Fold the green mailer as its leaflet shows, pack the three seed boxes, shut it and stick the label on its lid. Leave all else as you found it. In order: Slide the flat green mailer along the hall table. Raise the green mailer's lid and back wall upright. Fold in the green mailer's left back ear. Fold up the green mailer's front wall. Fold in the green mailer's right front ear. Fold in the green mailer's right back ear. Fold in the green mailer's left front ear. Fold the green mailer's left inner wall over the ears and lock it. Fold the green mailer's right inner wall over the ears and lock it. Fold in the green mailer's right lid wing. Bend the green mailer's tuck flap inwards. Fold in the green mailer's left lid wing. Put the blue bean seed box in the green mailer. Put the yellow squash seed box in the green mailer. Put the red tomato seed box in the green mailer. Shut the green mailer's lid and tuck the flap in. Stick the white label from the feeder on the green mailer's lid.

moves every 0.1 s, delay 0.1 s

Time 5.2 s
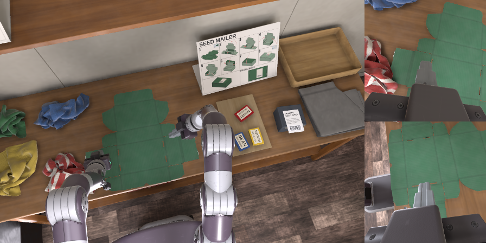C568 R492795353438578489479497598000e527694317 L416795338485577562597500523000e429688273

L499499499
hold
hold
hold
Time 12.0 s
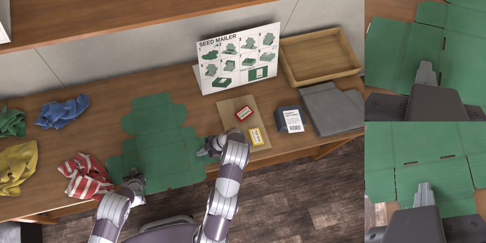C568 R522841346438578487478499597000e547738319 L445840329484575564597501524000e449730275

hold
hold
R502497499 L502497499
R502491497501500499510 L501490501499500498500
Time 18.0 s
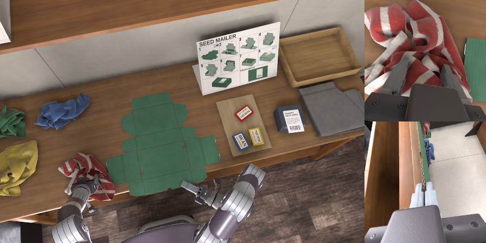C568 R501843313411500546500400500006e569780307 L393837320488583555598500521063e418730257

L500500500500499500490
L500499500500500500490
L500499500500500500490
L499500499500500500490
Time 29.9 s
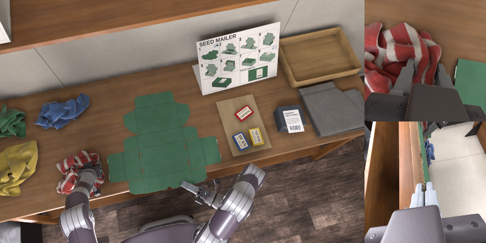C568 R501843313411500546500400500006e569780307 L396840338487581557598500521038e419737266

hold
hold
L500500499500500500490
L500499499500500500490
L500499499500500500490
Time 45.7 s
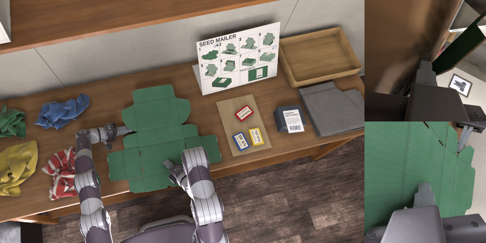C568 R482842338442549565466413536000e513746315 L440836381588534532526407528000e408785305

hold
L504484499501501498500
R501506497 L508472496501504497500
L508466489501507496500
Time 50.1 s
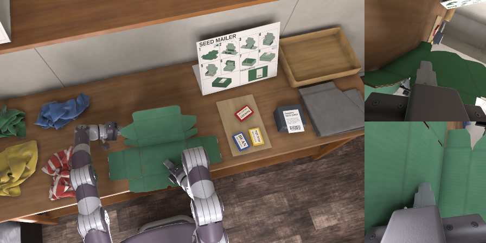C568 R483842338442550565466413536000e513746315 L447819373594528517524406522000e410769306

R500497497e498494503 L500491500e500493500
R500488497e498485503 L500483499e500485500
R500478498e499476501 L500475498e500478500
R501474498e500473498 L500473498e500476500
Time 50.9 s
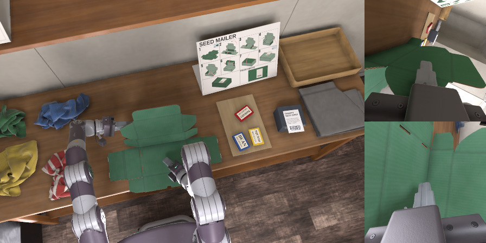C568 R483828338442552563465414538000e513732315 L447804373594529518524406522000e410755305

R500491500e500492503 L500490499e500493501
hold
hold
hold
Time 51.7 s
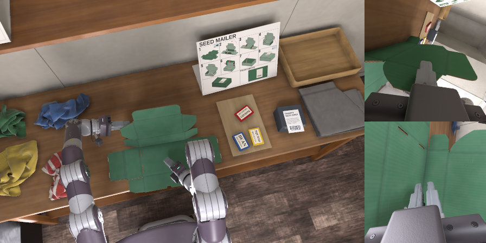C568 R486826334439548563467412535010e516731317 L441801372594529518525406522000e408750305

R534508468509492512504 L471532491505497512500
R534508467509492512500 L477542496506496515500
R534508467509492512506 L483545500507495517500
R533507467510491511500 L495546506508494519500
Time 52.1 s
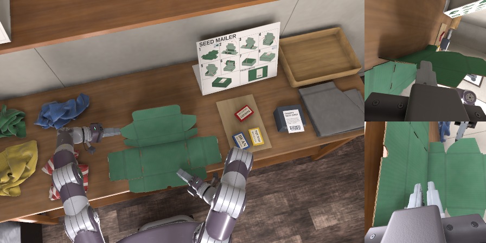C568 R500829322426528561480404520016e552749315 L430815369587543526540410517000e402751302

R533508467510491511505 L506543512509493521500
R533510468509492511500 L518537518508493520500
R530514470508492510511 L524529520507494517500
R516525481505494507500 L517516513504496511500
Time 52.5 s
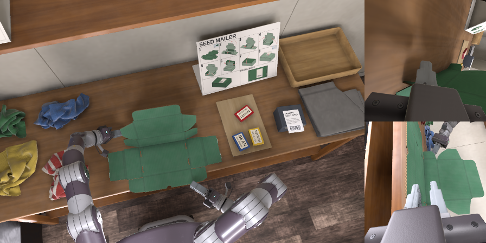C568 R514833309417506555495400504032e582764294 L434832375570560539561422511000e407751304

R502534493503496503500 L506505505
R496525499
hold
hold
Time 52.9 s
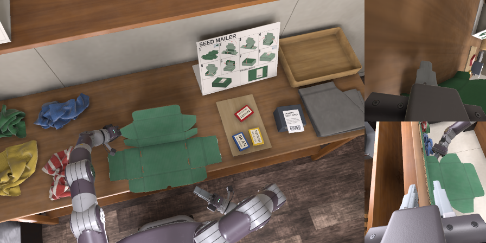C568 R516843306414499551500400500032e584778288 L436835378565564542566426511000e412751306

R500499498
hold
hold
R485499508
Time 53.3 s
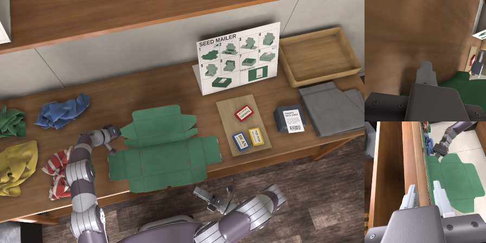C568 R516843306414500551500400500032e585778287 L437835378565564542566426511000e412751306

R471499516
R464499520
R466499518500500500468
R478499510
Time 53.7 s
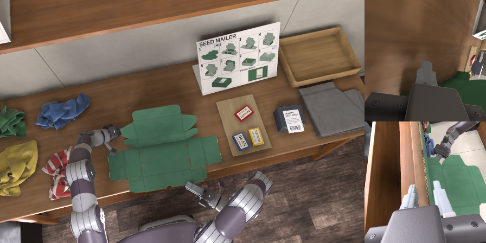C568 R506843311414500550500400500032e574779299 L437835378565564542566426511000e412751306

hold
hold
R500500499500501500500
R500500500
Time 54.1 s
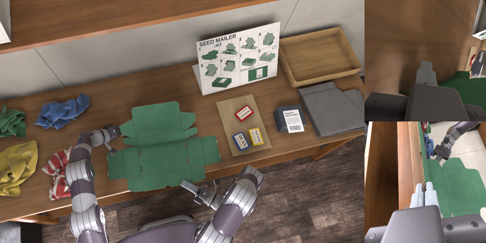C568 R501843314414500550500400500006e566779305 L437835378565564542566426511000e412751306

R500499500498500500500
R500494501488500498500
R500488502476501496500
R500484502470500495500
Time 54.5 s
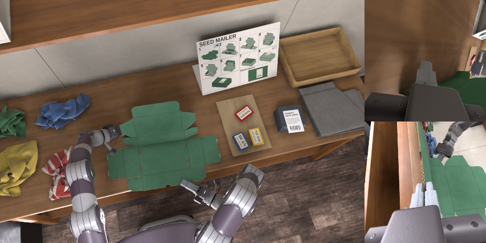C568 R501842315414508551498401512006e567776306 L437835378565564542566426511000e412751306

R499484503470499495500
R498486505470499494500
R498487507469499494500
R498488509469499494500
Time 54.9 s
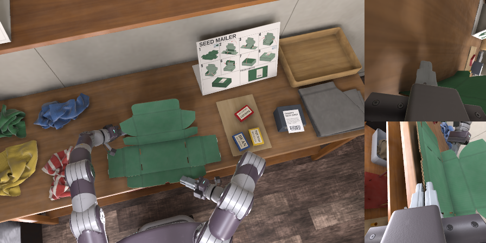C568 R501836317415534541492416553007e563754312 L437835378565564542566426511000e412751306

R498489510469500494500 L501500498
R497490511469500493500 L505502493
R497491513469500493500 L507504487
R497493513469499494500 L501501481
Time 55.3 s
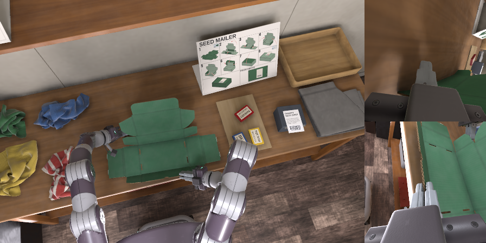C568 R500831321419554521487448584006e552733317 L438836376565564542566426511000e413750306

R497494514469500494500 L493496476
R497496514469500494500 L490493473501499501500
R497498514470500495500 L493493472501498502500
R497500514470501495500 L498493471502498504500
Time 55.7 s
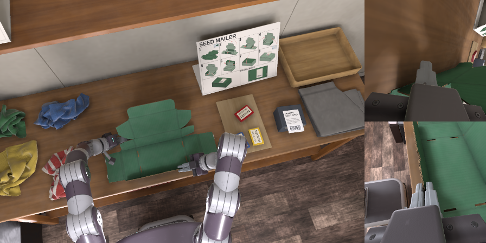C568 R499829327423564492483491598006e542724320 L435835367563564544567426511000e411743303

R497502515469501495500 L503493472503498505500
R496505514469501495500 L508493473503497505500
R496508513469502495500 L512494475503496505500
R496510512469502496500 L517494479503496505500
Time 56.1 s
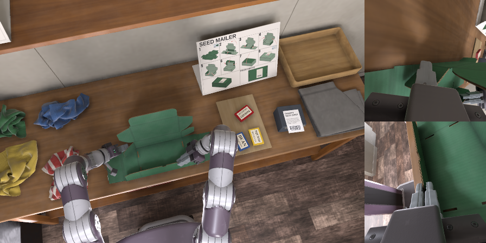C568 R498829333429562467483530594006e536729325 L436833357557566549571430511000e412733299

R497511508473502497500 L521495482503496506500
R499505500494502500500 L525495487504496506500
R500498491517502504500 L527496492504497506500
R501494485528501505500 L527497498503497506500
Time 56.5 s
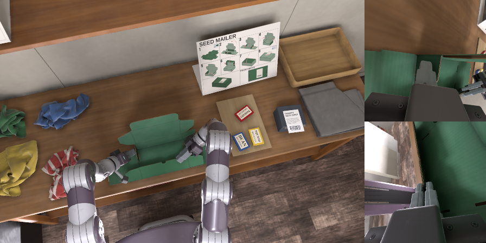C568 R497831337431554452486555582006e534742330 L446831350547568557576437513000e421726296

R502494484530500505500 L526499505503497506500
R502497485529500505500 L523500513502499506500
R502498486527500504500 L521502518500500505500
R502500490517500502500 L517504523499500504500
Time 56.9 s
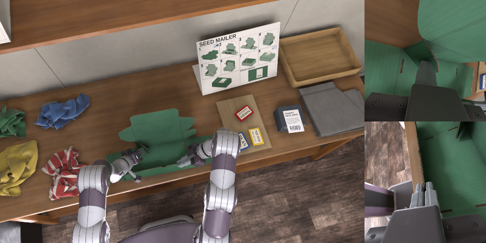C568 R498829331426564478484514598006e538727324 L456831353539570560581443513000e433725296

L511504522
R499501499501500501500 L505501509
R499501499 L501495494
L499485491
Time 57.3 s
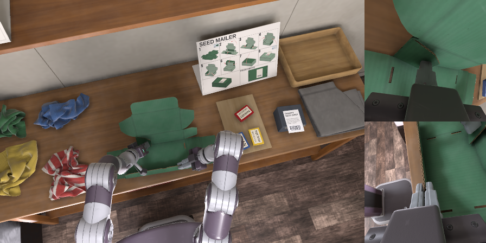C568 R499829329425565485484504599006e539724322 L460832359537572560583446514000e438727298

L499476496
L500472500
L499473500501500502500
L492479499507496509500
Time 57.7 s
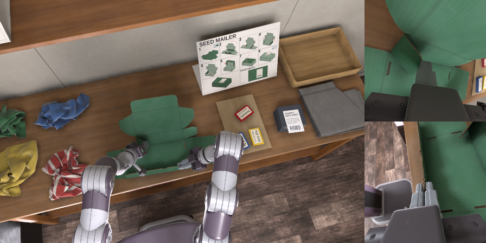C568 R499829329425565485484504599006e539724322 L460824357537571560583446514000e438719294

L484486497512493518500
L480492495510494525500
L480495495505496529500
L482498496500498530500
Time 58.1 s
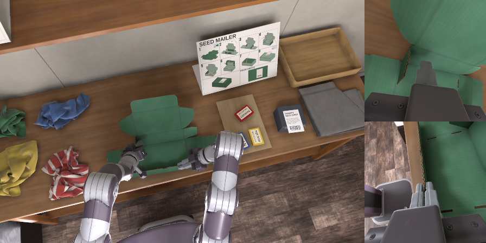C568 R499829329425565485484504599006e539724322 L454817356512570571594468515000e442714288

L485499496497499528500
L491500497496499518500
L496500498
L498500499500500502500
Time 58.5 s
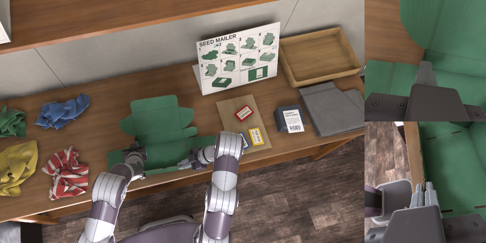C568 R499829329425565485484504599006e539724322 L449817355489572568599499517000e448713287

hold
hold
L496502506
L492504512500501500500
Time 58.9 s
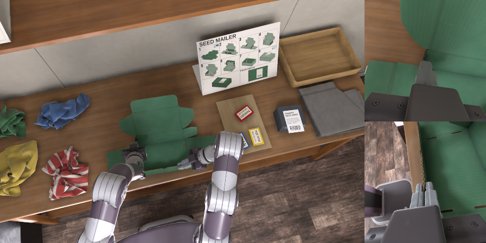C568 R499829329425565485484504599006e539724322 L449817355488572569599500516000e449713287

L493507509
L496510502
L500509492
L501508485
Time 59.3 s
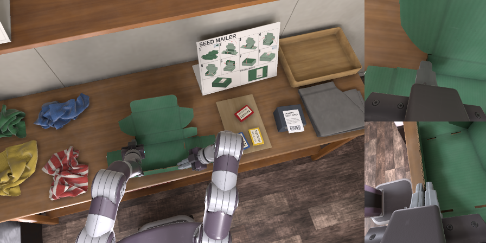C568 R499829329425565485484504599006e539724322 L446820358489572569599500515000e447716289

L502511482
L502512483
L501511490
hold
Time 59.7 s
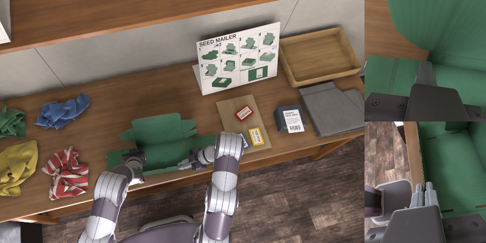C568 R499829329425565485484504599006e539724322 L448823351489571569599500515000e448717288

L499505500
R499501499500500500534
hold
hold
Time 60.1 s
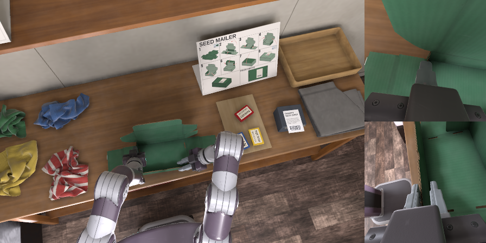C568 R499829329425565486484503599021e539724322 L448824351489571569599500515000e449718289

hold
R502497500
R516486502
R531476501502500500484
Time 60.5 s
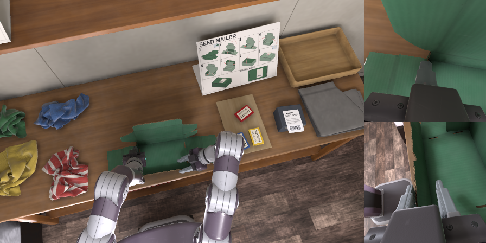C568 R500828329425565485484504599040e540724322 L448824351489571569599500515000e449718289

R538480490508500498500
R538491478514501497485 L499503498
R536505471518501495500e534490480
R532517473520501494491e537503483
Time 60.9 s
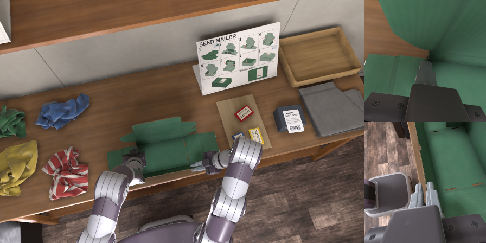C568 R515822324427568497485489598009e551716314 L448824351489571569599500515000e449718289

R524532484520501494500e533523494
R515541495518501495500
R507529499511501496500
R502511499
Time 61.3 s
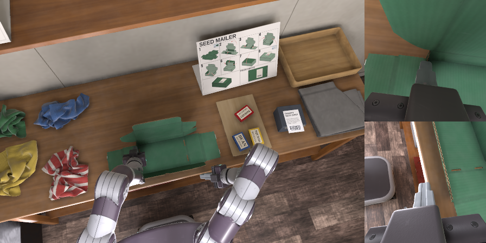C568 R524836319431570517486464592000e564724311 L448824351489571569599500515000e449718289

hold
hold
R502502514500498500500 L499504499
R503504529500496500500
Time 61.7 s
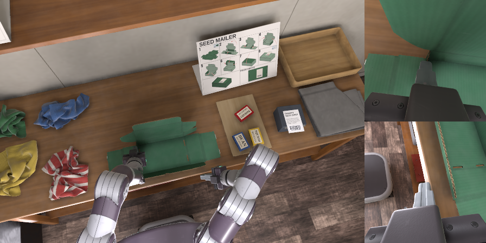C568 R525837319432571518486463592000e565726311 L448824351489571569599500515000e449718289

R501498532 L499505499
R498490528501499500500
R493485524
R489485522
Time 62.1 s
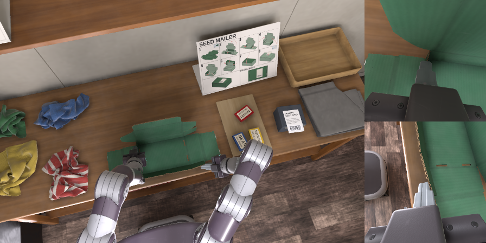C568 R525835332431571515482463591000e561726315 L448824351489571569599500515000e449718289

R483486519
R479488516
R475491510
R473493505
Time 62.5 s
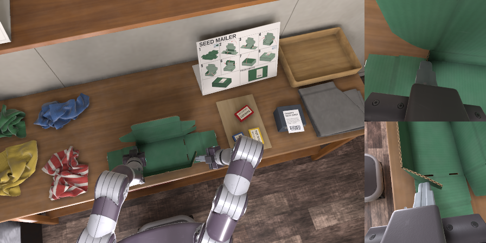C568 R518830339432571516482463591000e553722317 L447824351489571569599501516000e449718289

R472496497
R474498490
R476502484
R479505481
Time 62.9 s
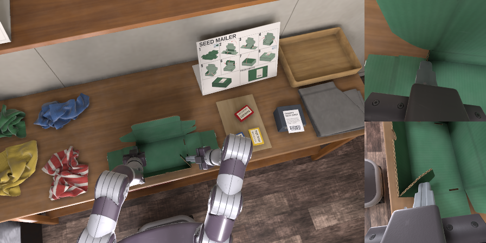C568 R507829338432571516482463591000e545720318 L448824351489571569599501516000e449718289

R484510478
R488511480
R494503492
R498493504
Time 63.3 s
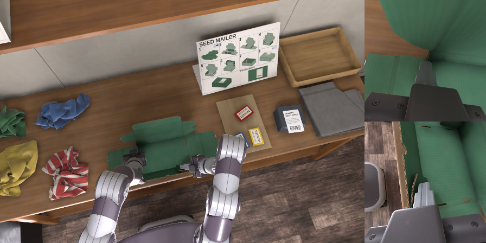C568 R501833330432571516482463591000e541722319 L448824351489571569599500515000e449718289

R500483506
R499476503
R499473500
R501474501498501501500
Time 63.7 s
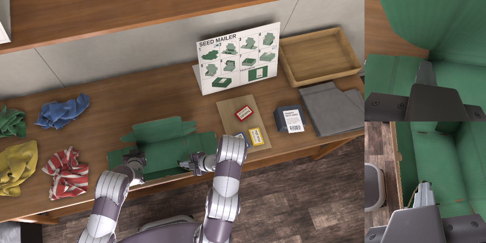C568 R501825332432571516482462591000e540717316 L448824351489571569599500515000e449718289

R512480511490508503500
R524488522482516505500
R531492527478521507500
R532493528478522507500
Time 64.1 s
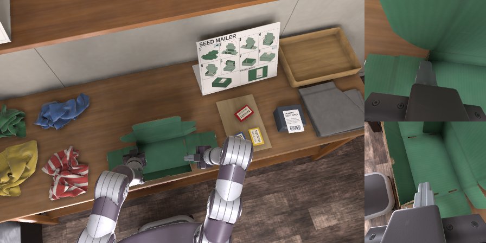C568 R508818338431570514499479598000e543710313 L448824351489571569599500515000e449718289

R530493528478522506500
R527495528477522506500
R521498530477522507500
R515502531478522507500
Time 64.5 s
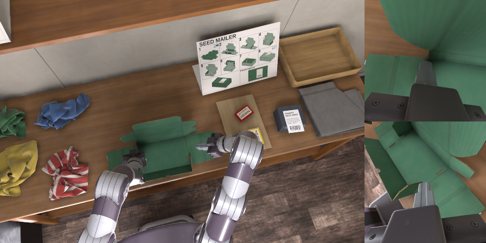C568 R520816348429569513526509596000e551713314 L448824351489571569599500515000e449718289

R509506532478522506500
R506508533478522506500
R504509534478522506500
R504509534478522507500
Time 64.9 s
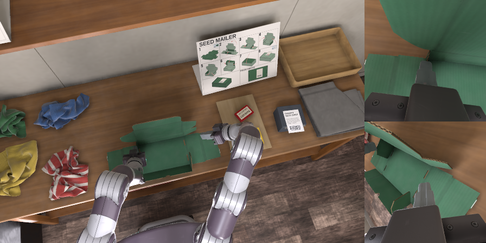C568 R525819364426566513554545571000e553722319 L448824351489571569599500515000e449718289

R504509533478522507500
R504508531479521506500
R501505520487514504500
hold
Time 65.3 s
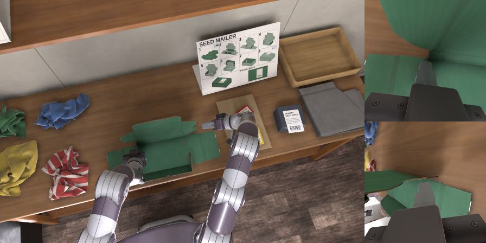C568 R527823376425565514564566539000e554735324 L448824351489571569599500515000e449718289

hold
R499499500
hold
R498501502499502500500
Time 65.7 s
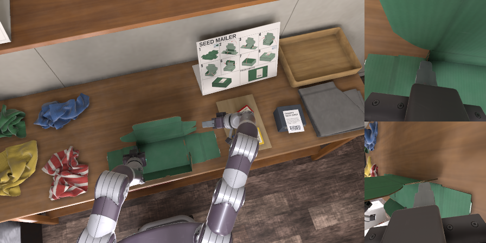C568 R528823378425564515565568533000e554736324 L448824351489571569599500515000e449718289

R491507513492508502500
R482515523486514504500
R466521520489511503500
R456521510
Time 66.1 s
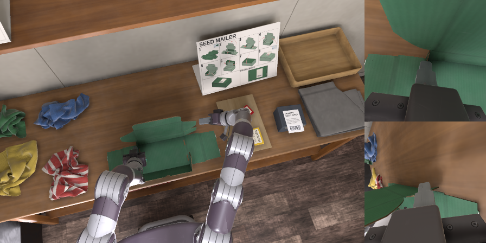C568 R523828384425564516566574515000e552742326 L448824351489571569599500515000e449718289

R467515499
R486507491500501500500
R504502484
R512501479501501500500
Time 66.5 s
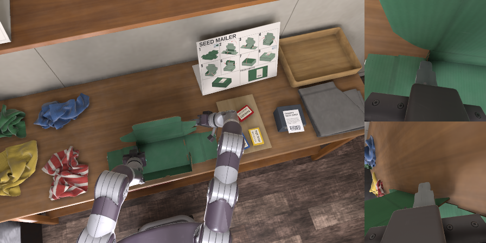C568 R512833383425564517566574512000e545746329 L448824351489571569599500515000e449718289

R513501476503502498500
R510501474504503497500
R505501473504504496500
R499501473505504496500
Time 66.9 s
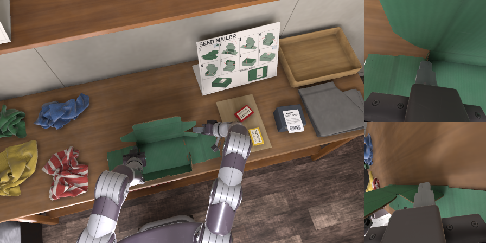C568 R517834374427564522568572513000e549738326 L448824351489571569599500515000e449718289

R493500474505504495500
R488500475505504495500
R483500478506504496500
R478500482506504496500
